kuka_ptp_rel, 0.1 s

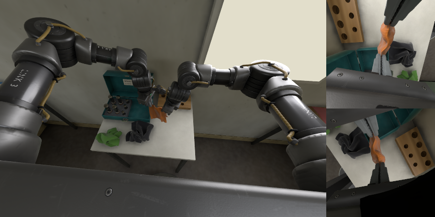R joints 81 8 -94 99 -69 -22 103, 501 27 191, 21 28 -94, 94 -31 12, 2. L joints 96 17 -115 99 -62 -3 64, 529 116 192, 10 -7 -99, -94 31 -12, 3. Torso joints 875. Base. Head 5 55. Camera 122 6 740, 57 5 -82, 9 -100 0

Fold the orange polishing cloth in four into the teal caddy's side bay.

R: PTP_REL {A1 0.10, A2 -0.95, A3 -0.05, A4 -1.74, A5 0.76, A6 -0.10, A7 -1.90}
R: GRIP(0.0)
L: PTP_REL {A1 -0.04, A2 1.45, A3 -0.02, A4 0.30, A5 0.40, A6 -0.84, A7 -0.07}
L: GRIP(0.0)
